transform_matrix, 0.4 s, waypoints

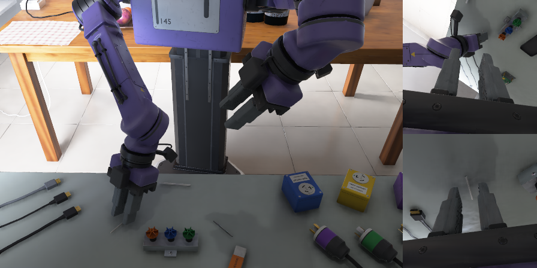R 678 -18 827, 37 -20 -91, 47 88 0, 25. L 640 194 1086, -14 -56 -81, 85 35 -39, 28. Camera 1129 232 1426, -77 -14 -62, -18 98 0
right matrix: -0.802 0.468 0.370 0.678 0.425 0.884 -0.197 -0.018 -0.419 -0.001 -0.908 0.827; gripper: 0.025
left matrix: -0.509 0.850 -0.139 0.640 0.747 0.355 -0.563 0.194 -0.429 -0.390 -0.815 1.086; gripper: 0.028

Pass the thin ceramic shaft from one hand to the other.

right matrix: -0.801 0.468 0.373 0.678 0.425 0.884 -0.198 -0.018 -0.422 0.000 -0.907 0.815; gripper: 0.019
left matrix: -0.509 0.850 -0.139 0.639 0.746 0.355 -0.563 0.194 -0.429 -0.390 -0.815 1.086
